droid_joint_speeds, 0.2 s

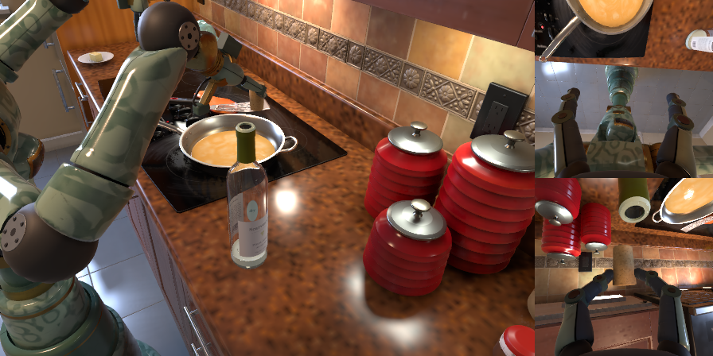R joints 96 74 -51 100 -90 80 99, 432 -314 358, 74 24 -63, -31 95 0, 18, tips 0 -14 96, 0 14 96. L joints 125 12 -81 76 -62 112 -18, 358 -11 357, 0 0 -100, 0 -100 0, 83, tips 0 50 96, 0 -49 97. Torso joints 428. Camera 176 -777 586, 42 69 -59, 86 -51 1

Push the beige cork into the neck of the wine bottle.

[-0.14, 0.26, 0.02, 0.44, 0.07, -0.15, 0.21, 0.96, 0.000, 0.000, 0.000, 0.000, 0.000, 0.000, 0.00, 0.00, 0.00, -0.01, 0.00, 0.00, -0.01, 0.00, 0.000, 0.000, 0.000, 0.000, 0.000, 0.000, 0.000]
